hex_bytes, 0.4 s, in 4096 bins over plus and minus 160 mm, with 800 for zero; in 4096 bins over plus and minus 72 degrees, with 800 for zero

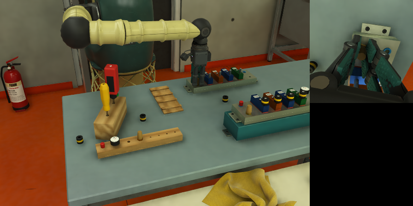R 174 622 1206, 0 100 1, -13 -1 99, 13. Base. Camera 677, -1 52 85, 100 2 0

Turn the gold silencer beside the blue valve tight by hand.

8008008007FE7F9B07FFF800800800
